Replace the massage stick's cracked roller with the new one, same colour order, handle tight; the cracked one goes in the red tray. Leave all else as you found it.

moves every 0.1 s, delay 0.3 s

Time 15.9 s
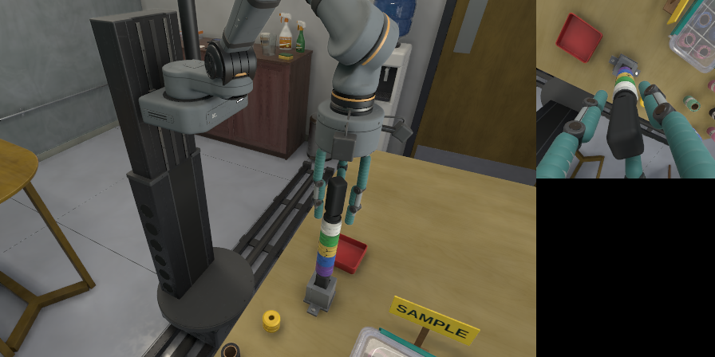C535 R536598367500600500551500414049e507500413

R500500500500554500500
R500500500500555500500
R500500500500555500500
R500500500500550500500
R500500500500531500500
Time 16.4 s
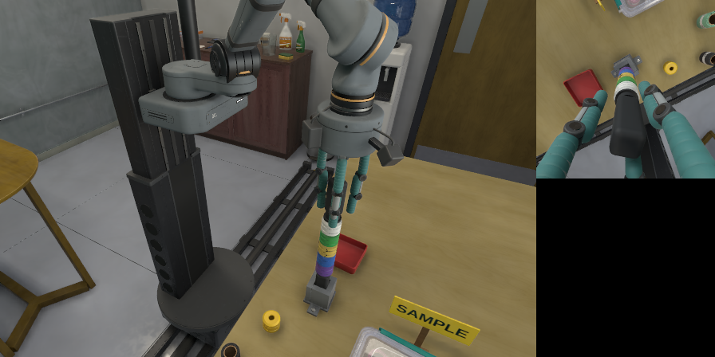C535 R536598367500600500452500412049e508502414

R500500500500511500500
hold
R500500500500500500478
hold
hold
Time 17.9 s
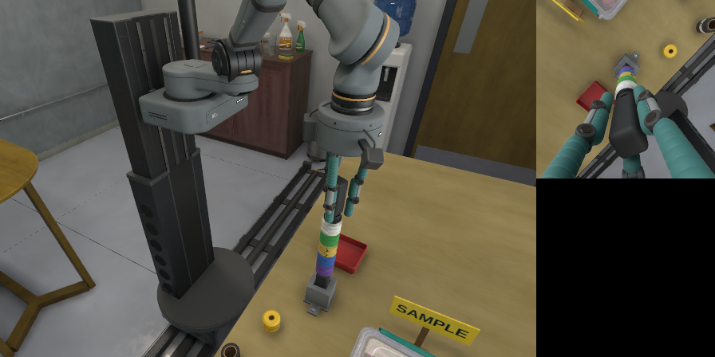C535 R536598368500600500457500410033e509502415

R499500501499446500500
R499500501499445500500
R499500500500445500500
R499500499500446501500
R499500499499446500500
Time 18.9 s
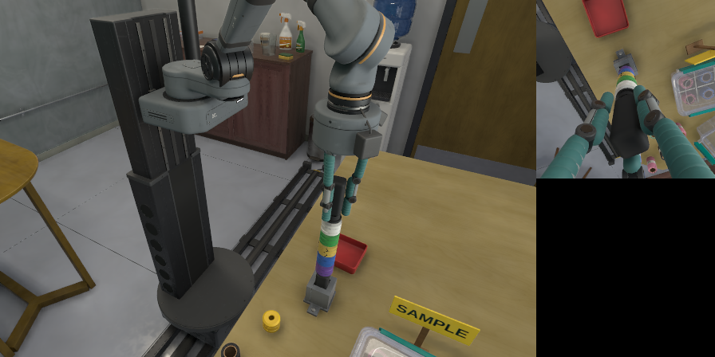C535 R535598368500600500600500504033e504498411

R500500498499445501500
R500500498499446501500
R500500498499446500500
R500500498499445500500
R501500498499445500500
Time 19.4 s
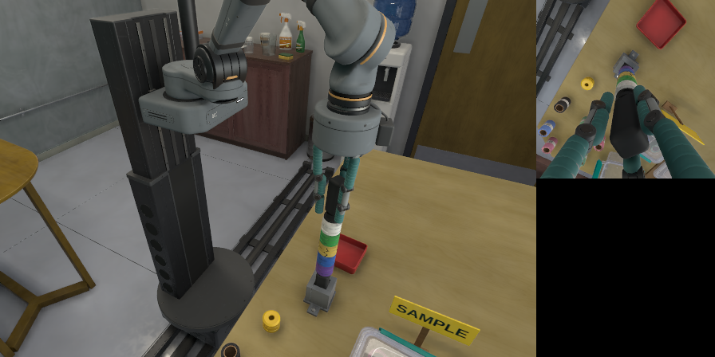C535 R534598367500600501548499587033e502498409

R502500498499445500500
R502500498498446500500
R502500499498446500500
R502500499499445500500
R502500499499445500500
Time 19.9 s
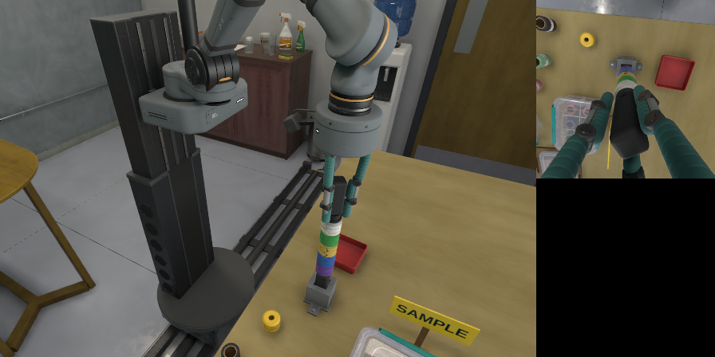C535 R535598367500600501450499587033e500498407

R501500500499446500500
R501500500499450500500
R501500500499468500500
hold
R501500499499498499500
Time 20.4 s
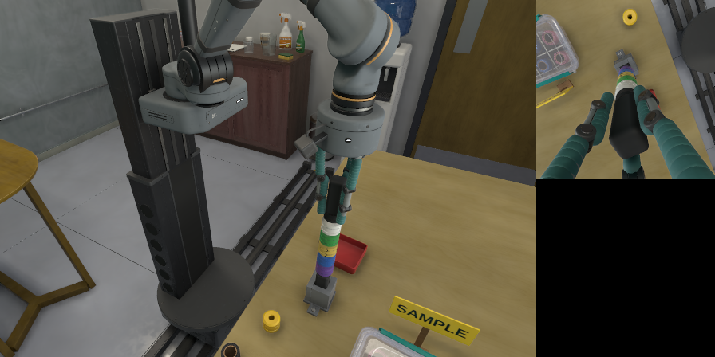C535 R535598367499600500400499504033e499499405

hold
hold
hold
hold
R500500499500500500517
hold
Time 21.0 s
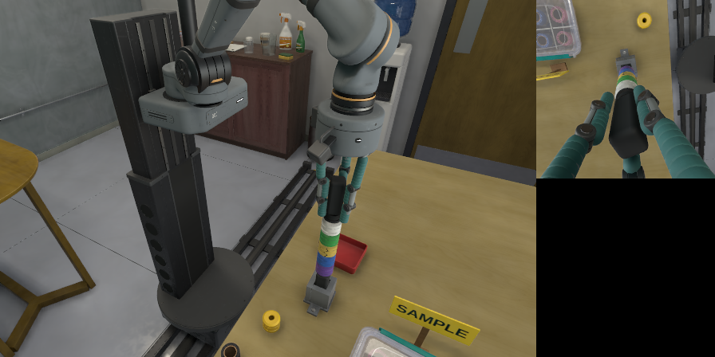C535 R535598367500600500400500493033e499499405

R500500500
hold
hold
hold
R500500500500513500500
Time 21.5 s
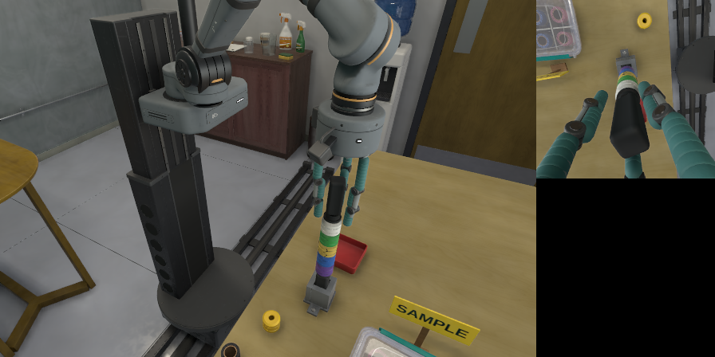C535 R535598367500600500400500493050e499499405

R500500500500534499500
R500500500500549499500
R500500500500554500500
R500501500500555500500
R500501500500554500500
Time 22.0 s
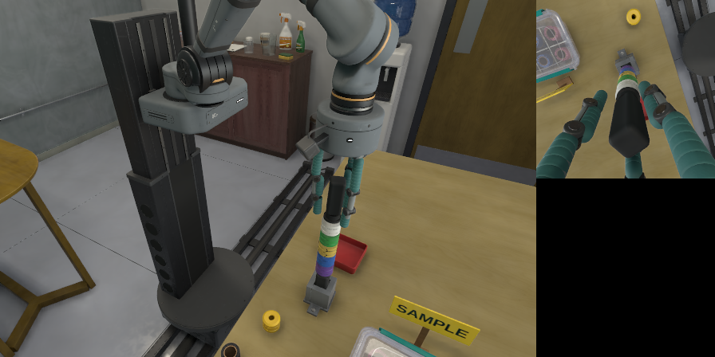C535 R535598367500600500411500546050e499498406

R499500501500554500500
R499500500500554499500
R500500500500555499500
R500500500500555500500
R500500500500554500500
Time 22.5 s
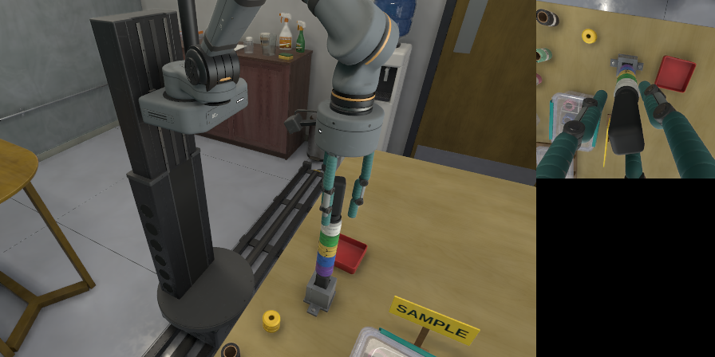C535 R535598367500600500483500599050e501498408

R500500500500554499500
R499500500500554499500
R499500500500555500500
R500500500500555500500
R500500500500554499500
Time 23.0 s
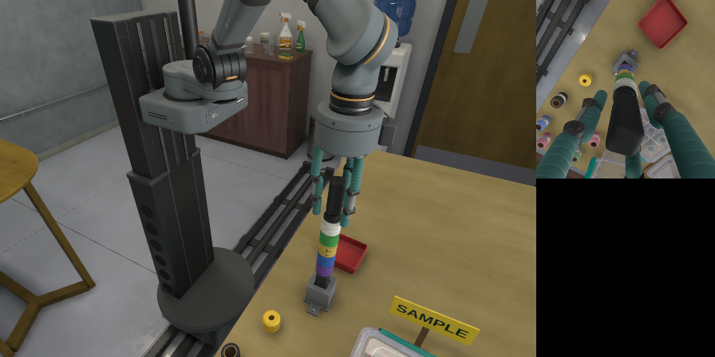C535 R535598367500600500582500557050e503498409

R500500500500554499500
R499500500500555500500
R500500500500554500500
R500500500500554500500
R500500501500554500500
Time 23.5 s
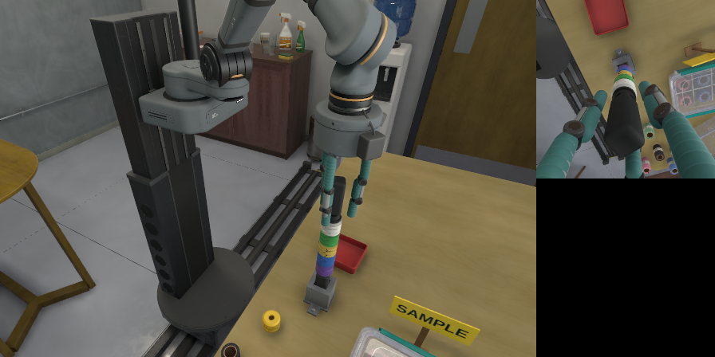C535 R535598367500600500595500469050e505499411

R499500500500555500500
R499499500499555499500
R499500500500554500500
R500500501500554500500
R500500500500555500500
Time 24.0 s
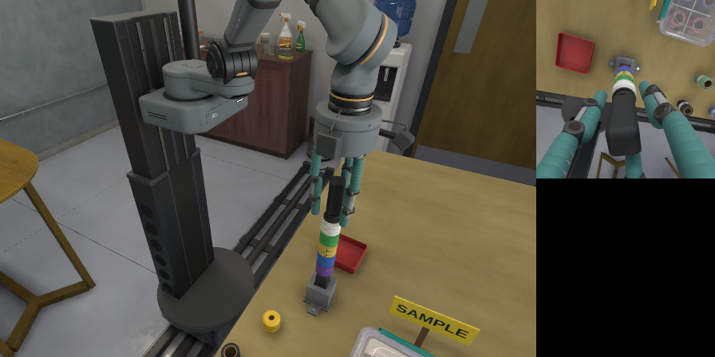C535 R535598367500600500522500403050e507500413

R500500500500554500500
R499500500500555500500
R500500500500542500500
R500500500499520500500
hold
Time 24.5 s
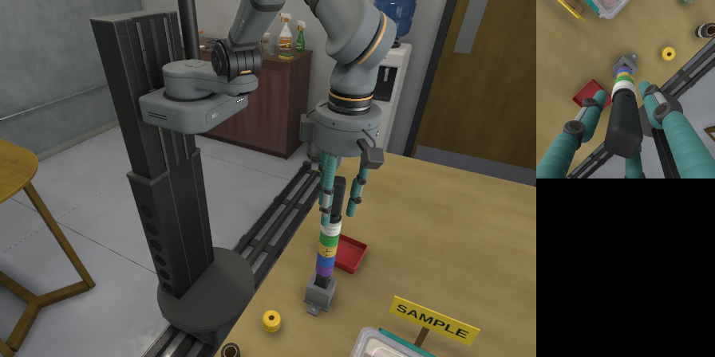C535 R534598367500600500428500431050e508502415

R500500500500500500500
R500500500500500500478
hold
R501500500
hold
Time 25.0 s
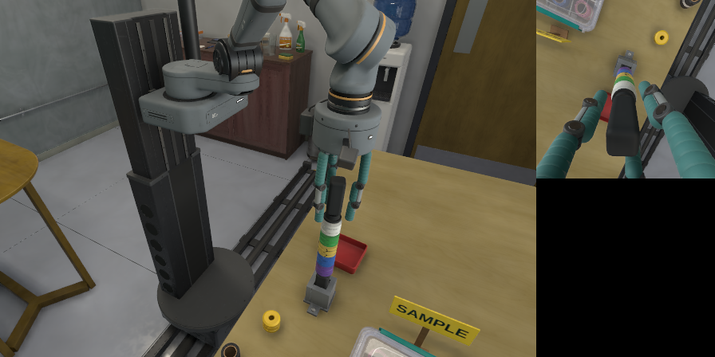C535 R534598367500600500416500445048e508502415

hold
hold
R500500500500487500500
R500500499500465500500
R501500499500451500500
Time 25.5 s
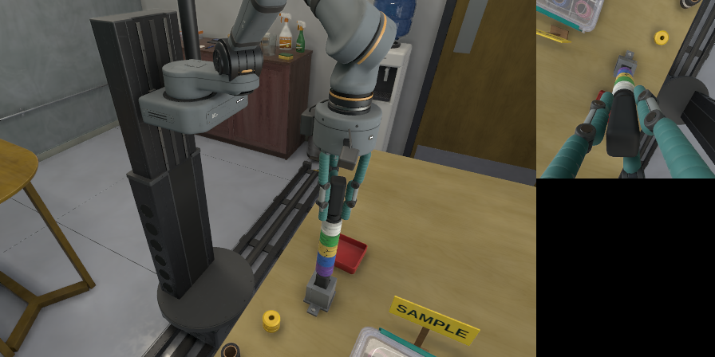C535 R535598367500600500417500445033e509502415

R501500499500447501500
R501500500500446501500
R501500500500445501500
R501500500500445501500
R501500500500445501500
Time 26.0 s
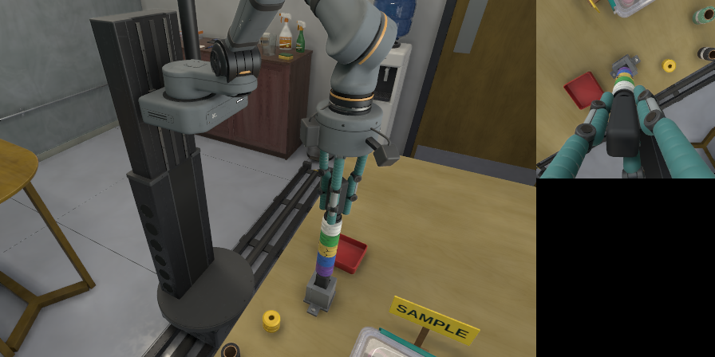C535 R535598367500600500486500401033e508501414

R501500500499445501500
R500500500499446501500
R500500500499445501500
R500500500499445501500
R500500500499445501500
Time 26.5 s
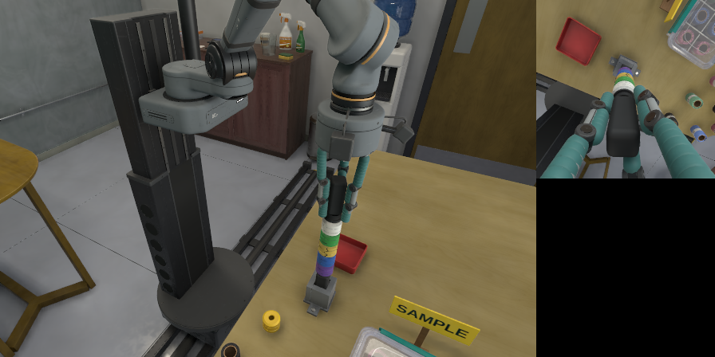C535 R536598367500600501578500437033e506499412

R500500501499445501500
R500500501498445500500
R500500500499446500500
R500500500499446500500
R500500500499445500500
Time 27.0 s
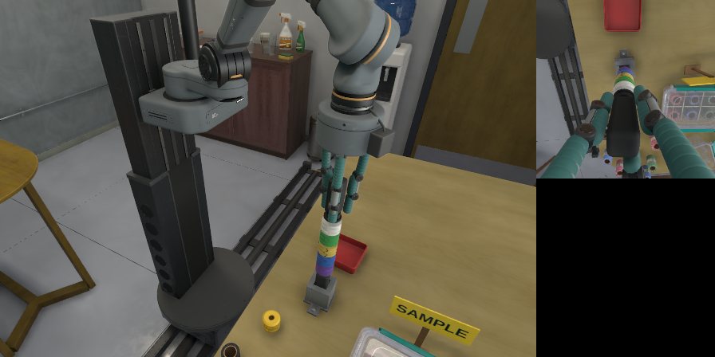C535 R536598368500600501590500544033e504498410

R499500500499446500500
R499500500499446500500
R499500500499445500500
R500500499499445500500
R500500499499445500500
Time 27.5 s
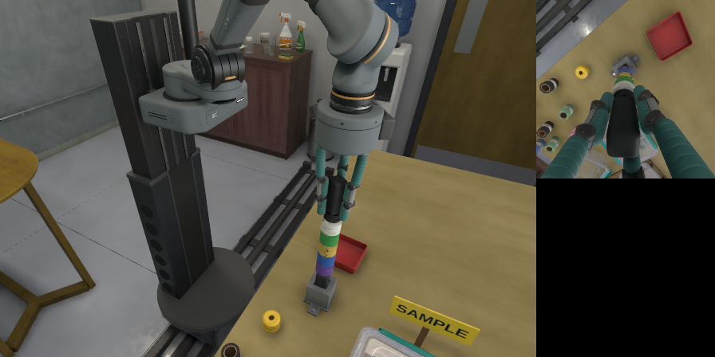C535 R535598368500600500509500600033e502498409

R499500499499446500500
R499500499500446500500
R500500498500445500500
R500500498500446500500
R500500499499446500500
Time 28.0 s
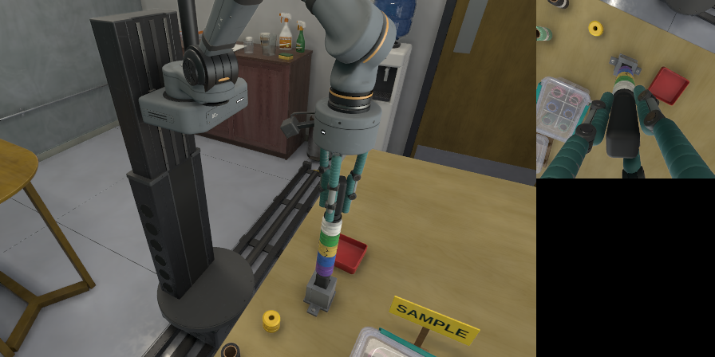C535 R534598368500600500426500567033e499498407

R500500499499458500500
R500500499499479500500
hold
hold
R500500500499501500517
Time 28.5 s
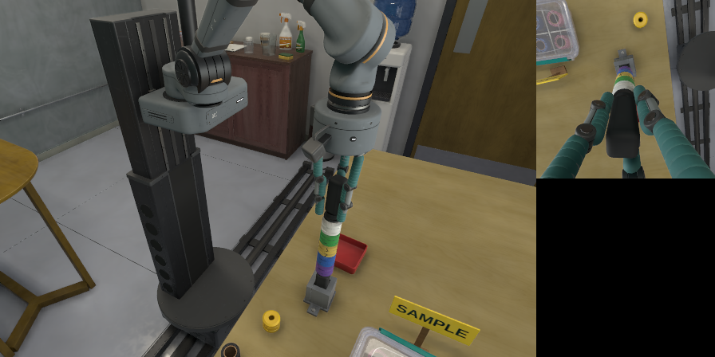C535 R534598367500600500400500494033e498498406

hold
hold
R501500500500500500500
hold
hold
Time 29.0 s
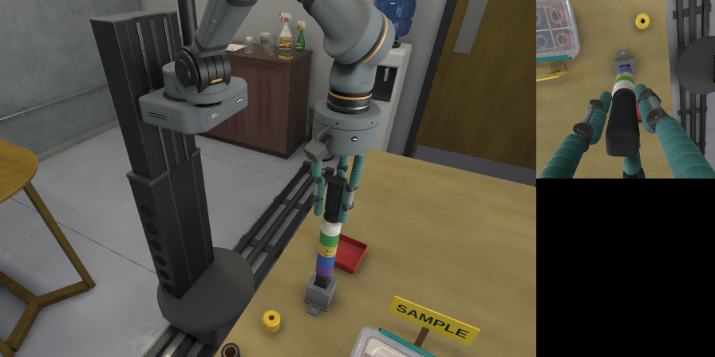C535 R534598367500600500400500494049e497498406

R500500500500504500500
R500500500500523500500
R500500500500543500500
R500500500500552499500
R500500500500554499500
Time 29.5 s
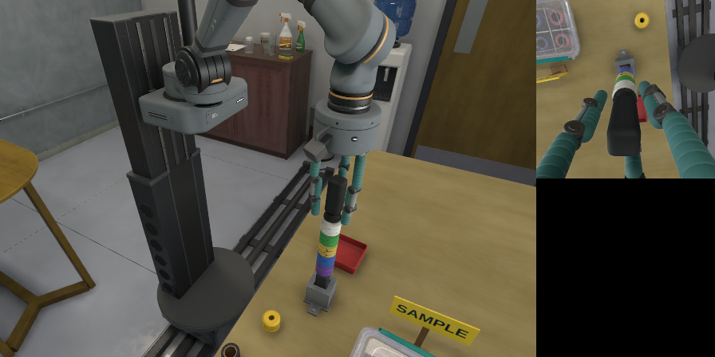C535 R534598367500600500401500517050e498498406

R499500500500555500500
R500500501500555500500
R501500501500554499500
R500500500500554499500
R499500500500554500500
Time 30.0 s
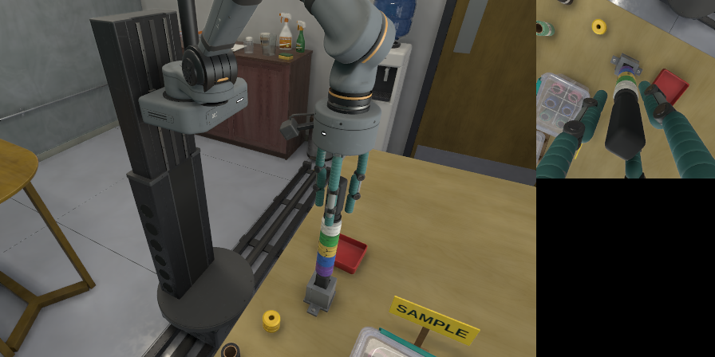C535 R534598367500600500454500589050e500497408

R500500500500555500500
R501500500500555499500
R501500501500554499500
R500500501500554499500
R500500500500555500500
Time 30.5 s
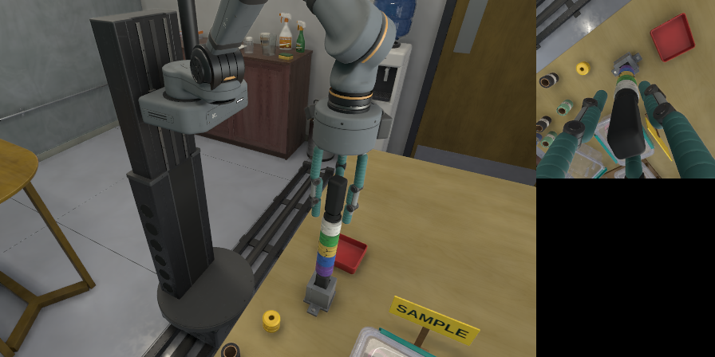C535 R535598367500600500561500579050e502497409

R500500500500555500500
R500500500500554499500
R500500500500554499500
R500500500500555500500
R501500500500555500500
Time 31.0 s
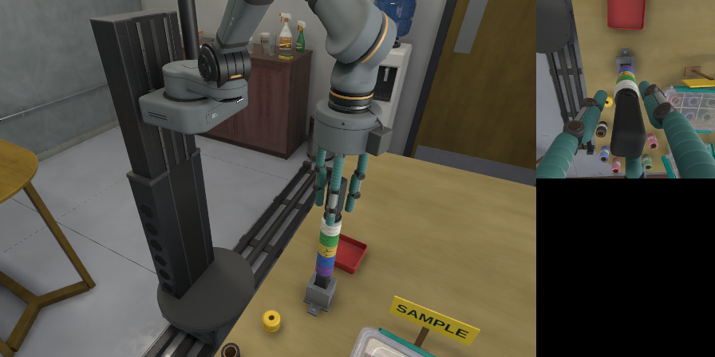C535 R535598368500600500600500499050e504498411

R501500501500554500500
R500500501500554499500
R500500500499554499500
R500500500500555500500
R500500500500555500500
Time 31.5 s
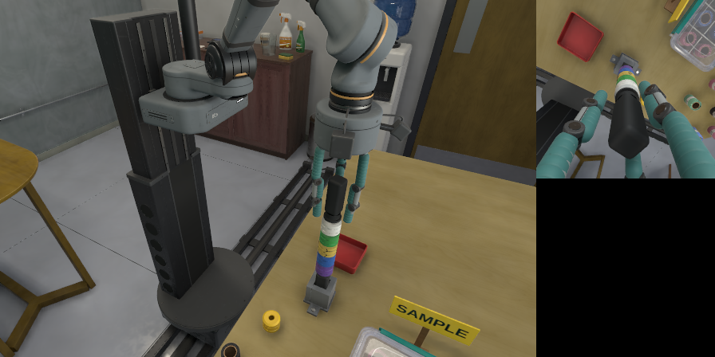C535 R535598368500600500551500414050e506499413

R500500500500554500500
R500500501500554500500
R500500500500555500500
R500500500500551500500
R500500500500531500500
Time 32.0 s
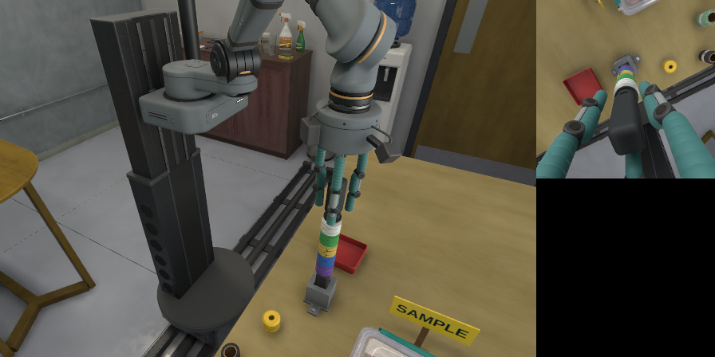C535 R535598368500600500444500417050e508501415

hold
R500500500500501500500
R501500500500500500478
hold
hold
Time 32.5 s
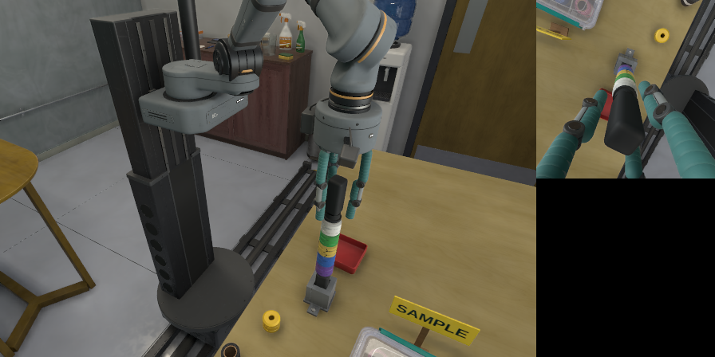C535 R535598368500600500417500445050e509502416

hold
hold
hold
R500500500500496500500
R499500500500477500500
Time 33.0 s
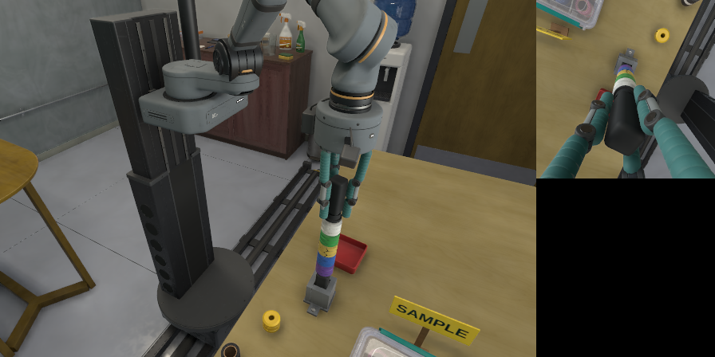C535 R535598368500600500417500445033e509502416

R499500499500457500500
R499500499500447500500
R499500499499445500500
R499500499499446500500
R499500499499446501500
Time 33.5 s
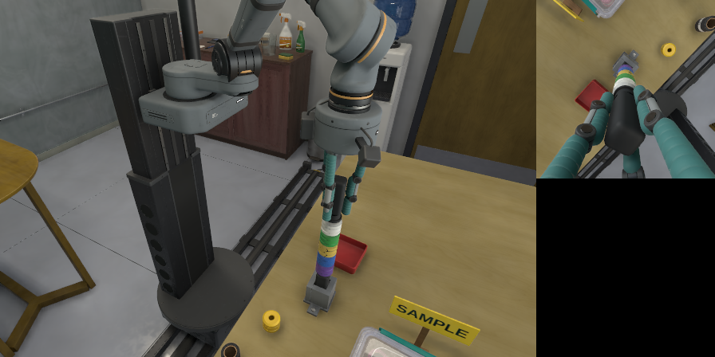C535 R535598368500600500467500406033e508501415

R500500498499446501500
R500500498499445501500
R500500497499445501500
R500500497499445500500
R501500498499445500500
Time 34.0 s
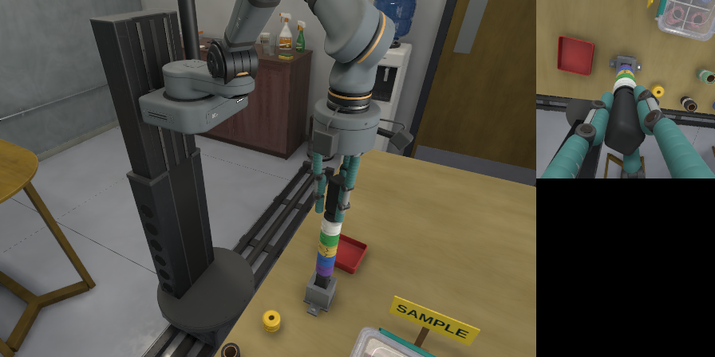C535 R534598368500600500555500417033e506499413

R501500498499446500500
R502500499499446500500
R502500499499446500500
R502500499499445500500
R501500499499445500500
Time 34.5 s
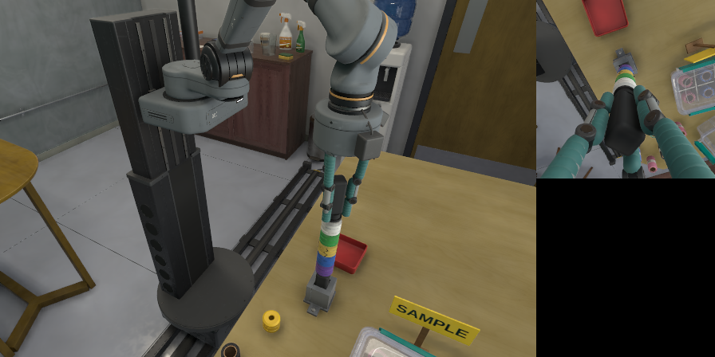C535 R535598367500600501600500504033e504499410

R501500499499445500500
R502500500499445500500
R502500500499446500500
R501500501499446500500
R501500501500446500500
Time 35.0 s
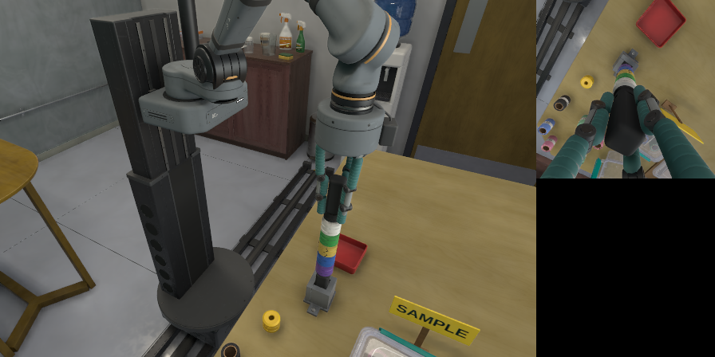C535 R535598367500600500538500592033e503498409

R501500501500446500500
R501500501499446500500
R500500501499445500500
R500500501499445500500
R500500500499446500500
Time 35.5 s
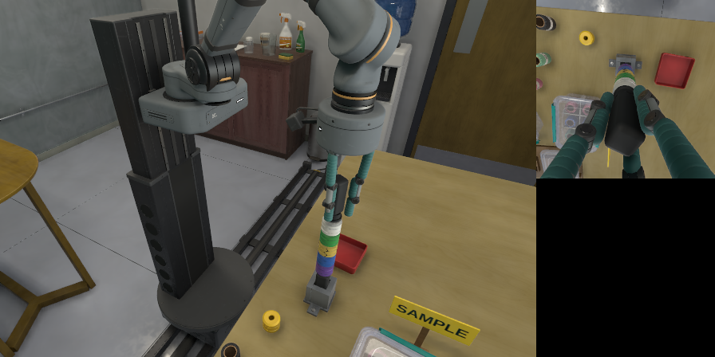C535 R536597368500600500441500581033e501498407

R500500500499446500500
R500500500499449500500
R500500500499468500500
hold
hold
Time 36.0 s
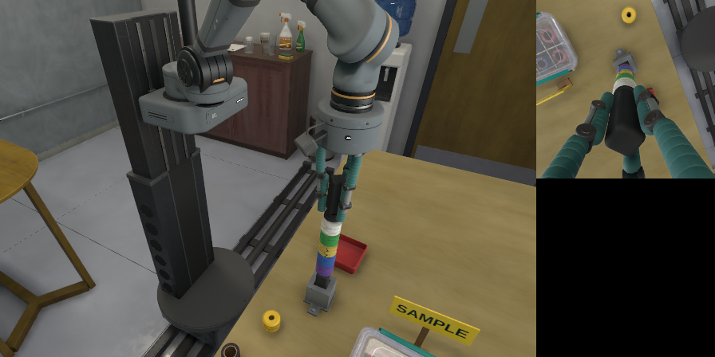C535 R535597368500600501400500504033e498498406

hold
R500500499499500500517
hold
hold
hold
hold
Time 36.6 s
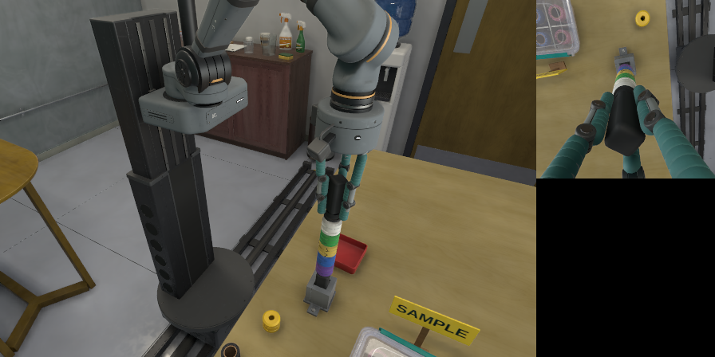C535 R535597368500600500400500494034e498498406

hold
R500500500500511500500
R500500500500532499500
R500500500500547499500
R500500499500552500500
